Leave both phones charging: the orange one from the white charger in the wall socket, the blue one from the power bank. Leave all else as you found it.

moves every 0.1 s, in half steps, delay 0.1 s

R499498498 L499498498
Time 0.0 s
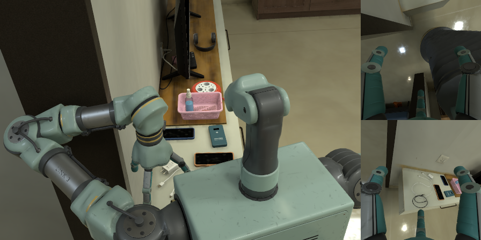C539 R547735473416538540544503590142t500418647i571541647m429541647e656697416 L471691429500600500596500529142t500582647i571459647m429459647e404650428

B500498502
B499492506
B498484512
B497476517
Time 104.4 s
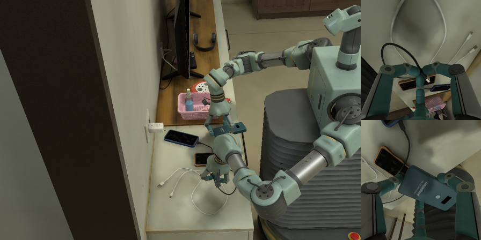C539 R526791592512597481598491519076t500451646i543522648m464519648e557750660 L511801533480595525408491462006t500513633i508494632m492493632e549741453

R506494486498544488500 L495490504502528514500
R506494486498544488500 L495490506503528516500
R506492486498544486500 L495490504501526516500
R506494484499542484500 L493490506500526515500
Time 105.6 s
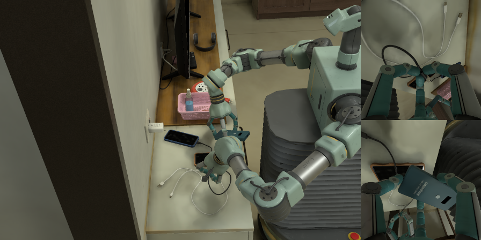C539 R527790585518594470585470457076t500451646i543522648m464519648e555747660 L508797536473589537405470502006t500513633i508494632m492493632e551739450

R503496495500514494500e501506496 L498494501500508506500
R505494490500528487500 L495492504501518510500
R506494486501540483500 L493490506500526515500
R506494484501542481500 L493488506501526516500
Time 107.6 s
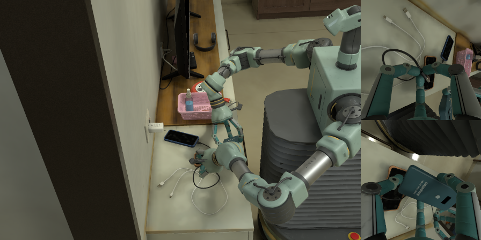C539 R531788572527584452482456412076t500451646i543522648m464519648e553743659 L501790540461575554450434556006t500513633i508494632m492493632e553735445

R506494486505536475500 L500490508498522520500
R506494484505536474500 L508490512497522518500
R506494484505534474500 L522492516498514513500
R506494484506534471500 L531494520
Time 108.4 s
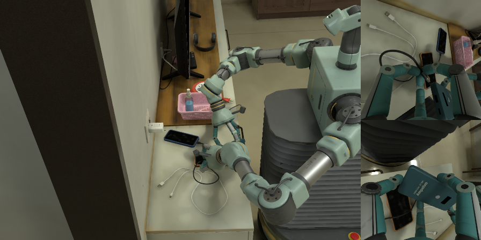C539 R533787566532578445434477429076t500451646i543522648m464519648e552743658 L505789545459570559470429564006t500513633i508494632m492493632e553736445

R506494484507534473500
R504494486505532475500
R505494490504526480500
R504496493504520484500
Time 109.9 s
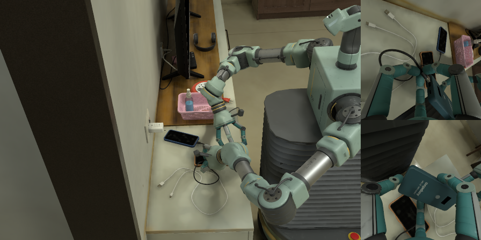C539 R534786562532573440412499452076t500451646i543522648m464519648e551741657 L506789545461571559470430564006t500513633i508494632m492493632e553736445

L513502502
hold
L504498501499500498500
hold
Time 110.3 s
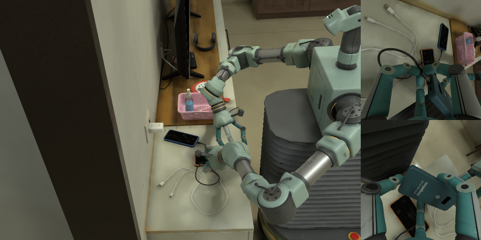C539 R534786562532573440412499452076t500451646i543522648m464519648e551741657 L507790545462572558469431565006t500513633i508494632m492493632e553736445

hold
hold
L502496501
L505496503498500499500
hold
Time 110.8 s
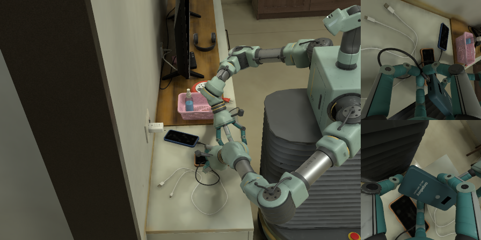C539 R534786562532573440412499452076t500451646i543522648m464519648e551741657 L507790545463573558468431566006t500513633i508494632m492493632e553736445

hold
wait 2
L502496501501500502500
hold
L505496503
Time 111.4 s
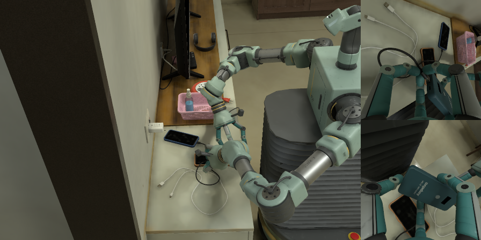C539 R534786562532573440412499452076t500451646i543522648m464519648e551741657 L508790545463573557468432566006t500513633i508494632m492493632e552735446

L507496502
L507496504e497496503
L507496504e497496503
R500498500t500500501 L507496504e497498503
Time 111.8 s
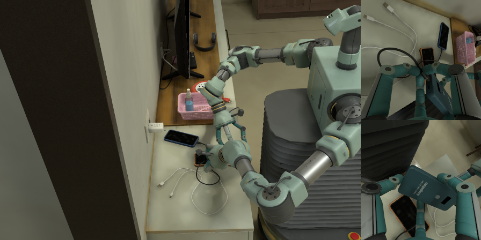C539 R534786562532573440412499452076t500451646i543522648m464519648e551741657 L508790545463573557468432566006t500513633i508494632m492493632e552735446

Le499502502
Rt500502501 L505498503
Rt500505500i485498498m517496496
Rt500508499
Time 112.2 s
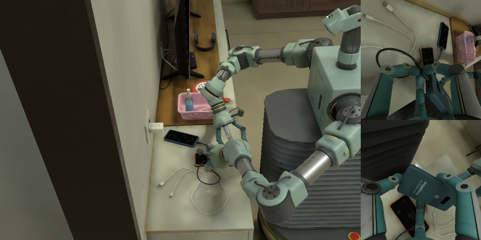C539 R534787562532573440413499452077t500448647i542520648m464517648e551742657 L509790546463573557468432566006t500513633i508494632m492493632e552735446

Rt500511498
Lt500494497i495504497m505505496
Rt500502500 L507498504t500490494i490507492m510508491
Rt500503500 L512498507t500485489i484511485m516512484
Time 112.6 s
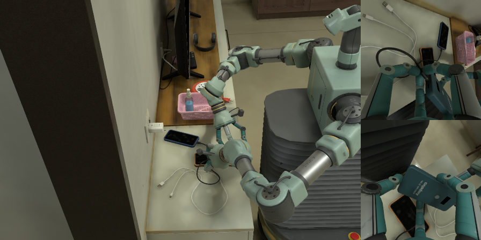C539 R534787562533573440413499451076t500450647i542521648m463518648e551742657 L509790546463573557468432566005t500512633i508494632m493493632e552735446

Rt500504500 L515498508t500485489i483511485m516512484
Rt500507500 L517498507t500484489
Rt500510499 L514498506m513512486
Rt500513499m517498496
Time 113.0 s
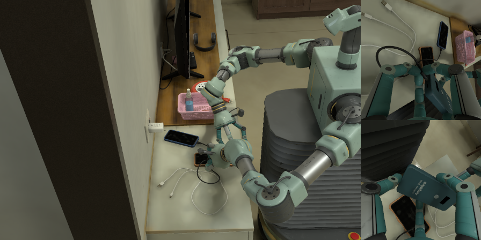C539 R534787562533573440413499451077t500448647i542520648m463516648e551742657 L510790546462573557468432566003t500512633i508495631m497493631e552736446

hold
hold
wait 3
L507498504500500500500
hold
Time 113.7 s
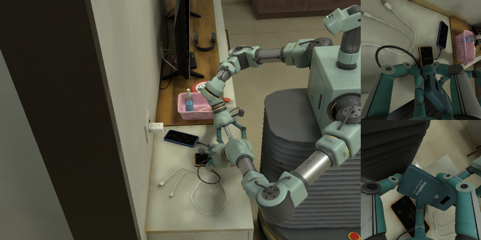C539 R535787562533573440413500451076t500449647i542520648m463517648e551742657 L511790547462573557468432566003t500512633i508495632m497493631e552736446

hold
hold
hold
hold
hold
hold
hold
hold
Lt500484488i482511484m513513485
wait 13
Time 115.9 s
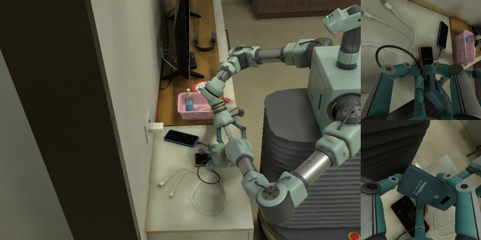C539 R535787562533573440413499451076t500449647i542520648m463517648e551742657 L511790547462573557468432566003t500512633i508495631m497493631e552736446

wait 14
L512498505t500482486i480512481m516514482
L515498508t500480484i477513478m518515479
L519498509i477514477m518516478
L520498511t500479483
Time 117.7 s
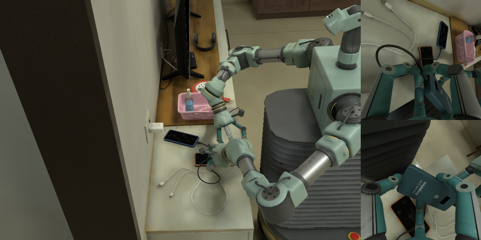C539 R535787562533573440413500451076t500449647i542520648m463517648e551742657 L511790547462573557468432566003t500512633i508495632m497493631e552736446

Rt500505500 L522500510
Rt500508499i485500498 L522500512
Rt500513499m517500497
Rt500519498i485503498
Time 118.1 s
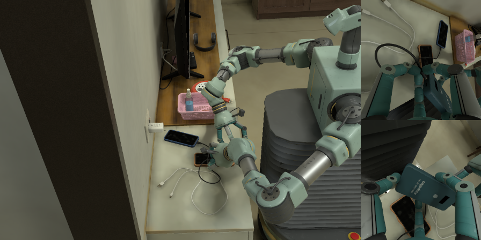C539 R535787562534573441413500451077t500445647i542517647m463514648e551742658 L512790547462573557468432566003t500512633i508495632m498493631e552737447

Rt500524497
Rt500529495i485502498m517500496
hold
hold
Rt500506500
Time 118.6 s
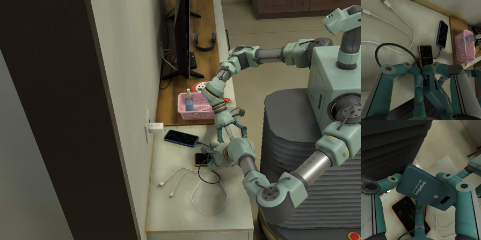C539 R535787563534573441413500450076t500448646i542519647m464516648e552742658 L512790547461573557468432565003t500512633i509495632m498493631e552737447

Rt500508500
Rt500511500
Rt500518499i485502498m517500496
Rt500523498
Rt500527497
hold
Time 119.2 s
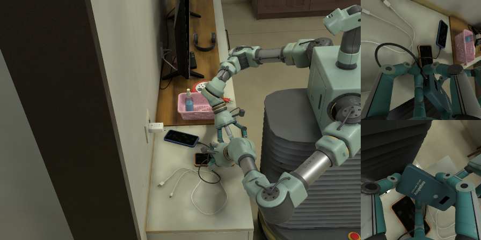C539 R535787562534573441413500450076t500447647i542518647m464515647e551742658 L512790548462573557468432565003t500512634i509495632m498493631e552737447

hold
Rt500506499
Rt500508498
Rt500511497
Rt500517497i485502498m517500496
Rt500522497
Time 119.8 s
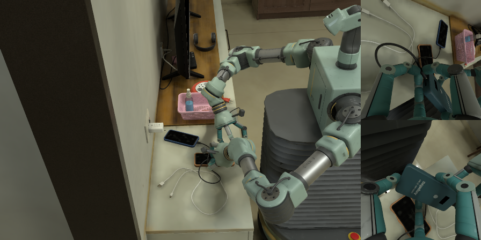C539 R535787562534573441413500451077t500446646i542518647m463514647e551742658 L513790548462573557468432565003t500512634i509495632m498493631e552737447

Rt500526497
hold
hold
Rt500503501
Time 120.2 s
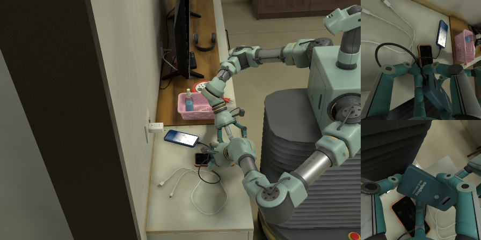C539 R535787562534573440413500451076t500450646i542520647m464517647e552742658 L512790548462573557467432565003t500512634i509495632m498493631e552737447

Rt500504501 L517498509t500476480i473515472m520517473
Rt500507501 L520498511t500476479i473516471m520518472
Rt500513500i485502498m517500496 L522500510m521518472
R491492498t500518499 L524500512
Rt500523497i485502498 L524500512
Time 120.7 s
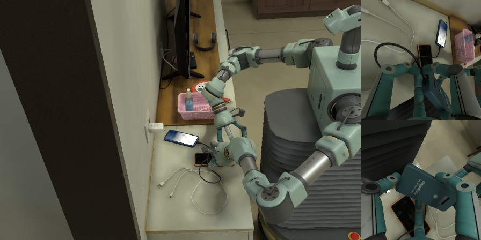C539 R535787562534573441413500451077t500445647i542517647m463514647e551742658 L513789548462573557468432565003t500512634i509495632m498493631e552737447

L527500513
L527500513
Rt500507499
Rt500512498 Lt500475478i472516470m521518471
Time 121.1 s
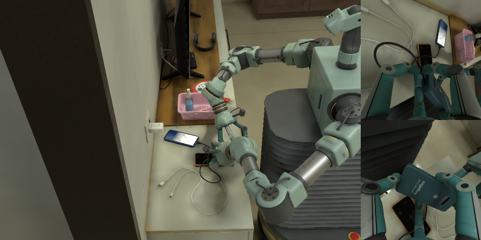C539 R536787563534573441413500450077t500446647i542517647m464514647e552742658 L514789548461573557467432565003t500512634i509495632m499493631e552738447

Rt500518497
Rt500526496
Rt500527496
L517502507t500477481i474515474m518517475
L510502505t500479483i476514477m517516478
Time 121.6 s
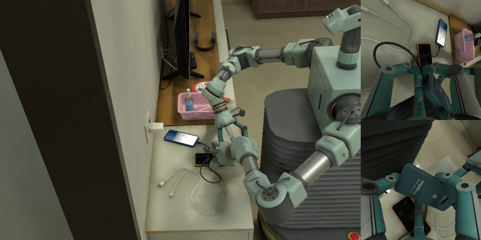C539 R536787563534573441413500450077t500444646i542516646m464513646e552742658 L515789549461573557467432565003t500512634i509495632m499493631e552738447

L504502501t500480484i477513479m515515480
L499500498t500481485i478512481m514514482
L497500497t500482486i479512482m514514483
L494500495i480511483m513513484e498490499
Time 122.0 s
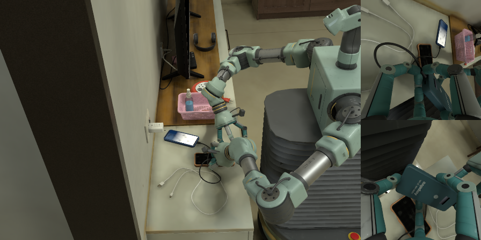C539 R535787562534573440413500451076t500448646i542520647m463516647e552742658 L513790548462573557467432565003t500512634i509495632m498493632e552738447

L494500495
Lt500483487i480511484m512513485
Li481511484
hold
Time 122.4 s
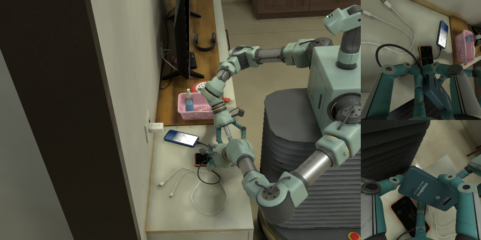C539 R535787562533573440413500451076t500453646i542524647m463521647e551742657 L511790547462573557468432565003t500512634i508495632m498493632e552736446

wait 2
L499500498
L496500495
L496500495
hold
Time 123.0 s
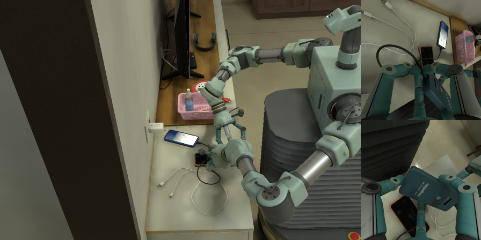C539 R534787562533573440413500451076t500455645i542526647m463522647e551742657 L510790546462573557468432565003t500512634i508495632m498493632e552736446

Ri485493498 Li482511485
Rm518492496 L502498499
hold
Lt500483488i483510485m513511486
Rt500514497 Lt500489491i489507490m507508491
Lt500500496i501500497m495500497
Lt500508499i510495500m487495500
Lt500509500i510494501m486495502
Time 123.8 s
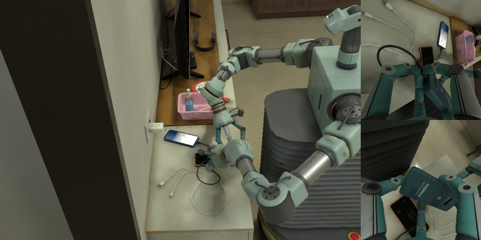C539 R534787562533573440413499451076t500455645i542526647m463523647e551742657 L510790546462573557468432566005t500513633i508495631m495493630e552736446

Lt500509500i510495502m488496503
Lt500504499i505497501m492499502
Lt500500499i502499500m497500500
hold
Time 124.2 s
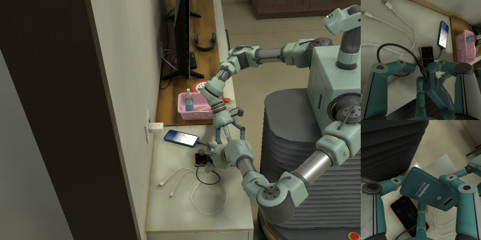C539 R534787562532573440412499452076t500456645i542527647m463523647e551741657 L510790546463573557468432566028t500522633i519489633m482489633e552736446

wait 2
L506480484t500498499i498501499m502501499
R502496501 L512464469t500494497i492504496m508505496
R504496507501496502500 L508452458501492496500t500498499i498501499m502502499
R505494515501492504500 L503456460499484490500t500494497i492505495m508505495
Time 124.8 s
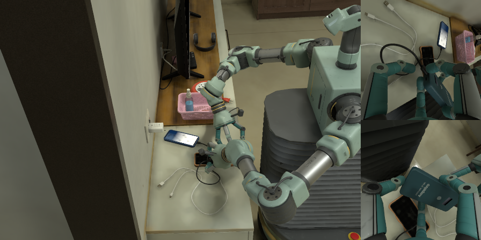C539 R534787562532573440412499452076t500456645i542527647m463523647e551741657 L511788544462573557468432566022t500519631i516490631m483490631e554734444

R505492530502484506500 L489470472499474484500t500502502i502499502m498499502
R503490545505478509500 L478486484498468478500
R501490560506468513500 L472496492499464475500
R502488568508462514500 L470498497499462475500i502499502
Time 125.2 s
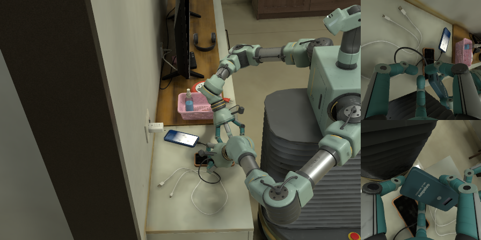C539 R535786567535575444417497445076t500456645i542527647m463523647e552740659 L510782538462576552454435561018t500518632i514492631m486492631e555730441

R503486572508460514500 L472498496499462475500e472488531
R503486574508460514500 L472498496498462478500
R502486575509460516500 L472498496497462476500
R502486575509458516500 L472500496497462476500
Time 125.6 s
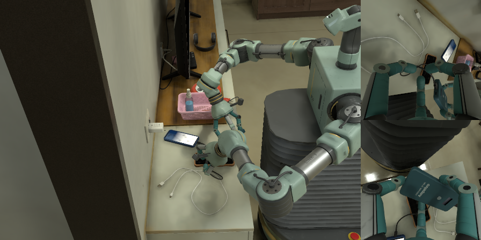C539 R535785579540581456432494427076t500456645i542527647m463523647e552735662 L504783537463583543432445548022t500519632i516491633m484491632e550728446

R503486574509458516500 L469498495498460478500
R503488574508458514500 L471500494498460480500
R505488574508460514500 L471498494499460482500
R503488574507460517500 L472498496497460482500
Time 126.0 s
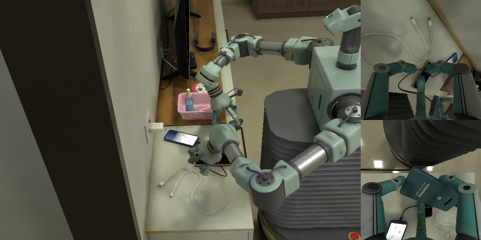C539 R535783593541587471454493412076t500456645i542527647m463523647e554730666 L499783535466588533415456530022t500519632i516491633m484491632e546726452

R505486572507460517500 L470498497495458485500
R506488569505458515500 L470500497496458487500
R509488564504458513500 L471502494495456489500
R510492562502458514500 L471506494495456489500
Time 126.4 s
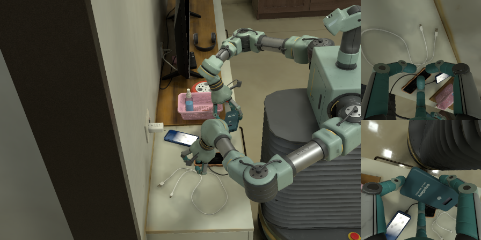C539 R536782606538591485477493403076t500456645i542527647m463523647e557726671 L493784535468592523406466508022t500519632i516491633m484491632e542725458

R511492557500458515500 L472512496495458489500
R512494555498458513500 L471516494496458487500
R512492555498458513500 L471520494497458489500
R514492554497458511500 L471524494495456489500
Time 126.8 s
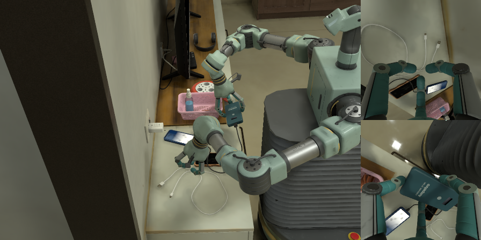C539 R537781617532595494504493400076t500456645i542527647m463523647e562725676 L488786533471595512405473484022t500519632i516491633m484491632e539725465

R514492554496458514500e538510530 L471526494495456491500
R514494554496458514500e540512530 L469526495493456492500
R514494554496458514500e542512529 L471528494494456493500
R512494555497458511500e545512530 L471528494493456496500
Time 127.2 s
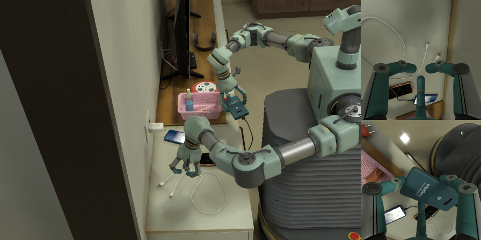C539 R539780627525597500530492405075t500456645i542527647m463524647e569726682 L482791532475597502411478460022t500519632i516491633m484491632e536727472

R514494552497458511500e547510530 L471526494492456500500
R514494548497458511500 L469524495490456501500
R515498543495458512500 L471526494490456501500
R515500537494458508500 L471526494492456500500
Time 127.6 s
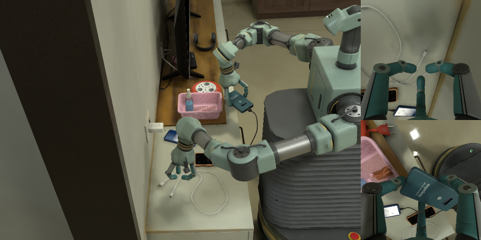C539 R541780637517598504554494416075t500457645i542527647m463524647e577727687 L477796531478597490425477438022t500519632i516491633m484491632e533729482

R517504528492458507500 L471528494492456500500
R517506522492456507500 L469526495492458500500
R518508518491456505500 L471526494492458500500
R518510518493456504500 L473522493492460502500
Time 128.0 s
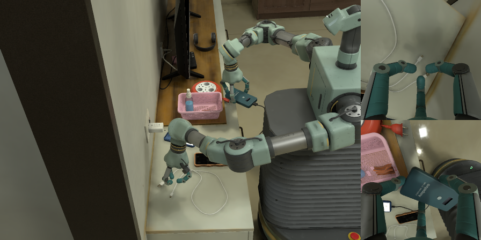C539 R544781643511599503574493433075t500457645i542527647m463524647e585729691 L472802530483596480444474422022t500519632i516491633m484491632e532731494

R518510518493456504500 L477518494492466502500
R518510518491458505500 L484514494494474502500
R518508518491458505500
R518508518491458505500 L499502498
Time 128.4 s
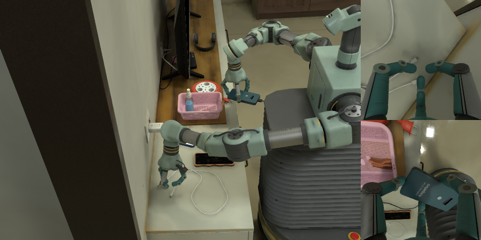C539 R546784646508600501589493456075t500457645i542527647m463524647e592731694 L467805529488595472462470413022t500519632i516491633m484491632e532734508

R517508516493458504500
R517508516493460504500
R514506512492466502500
R511504509494474502500
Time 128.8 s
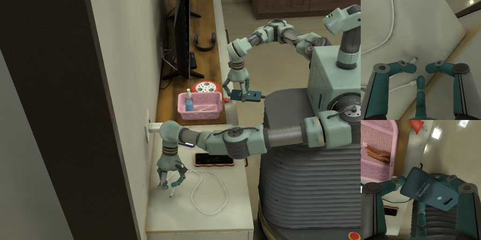C539 R549786649505600498598494480075t500457645i542527647m463524647e599731696 L467806529488595471464469412022t500519632i516491633m484491632e533734510

hold
R504498501500494500500
R502496499500498500500
hold
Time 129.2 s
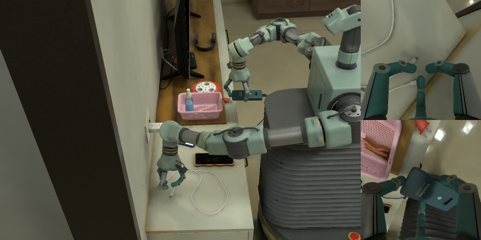C539 R550787651505600496600495492075t500457645i542527647m463524647e602730697 L467806529488595471464469412022t500519632i516491633m484491632e533734510

hold
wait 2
L503496497
L505496494
hold
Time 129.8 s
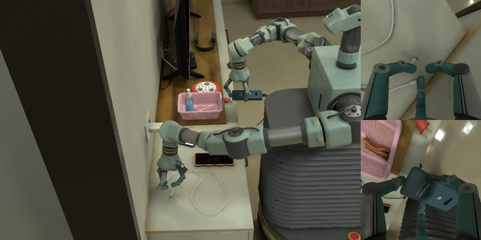C539 R550787651505600496600495492075t500457645i542527647m463524647e602730697 L467806529488595471464469412022t500519632i516491633m484491632e533734510

L503496497
hold
hold
hold
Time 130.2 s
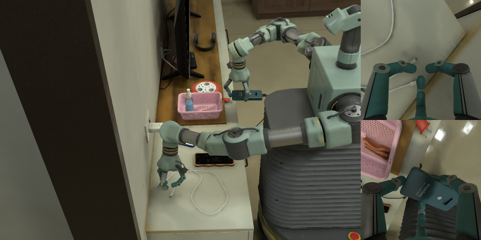C539 R550787651505600496600495492075t500457645i542527647m463524647e602730697 L467806528488595471464469412022t500519632i516491633m484491632e532734509

R491502478500498500500
R480512454500496500500
R467522424499494498500
R458530408501492498500
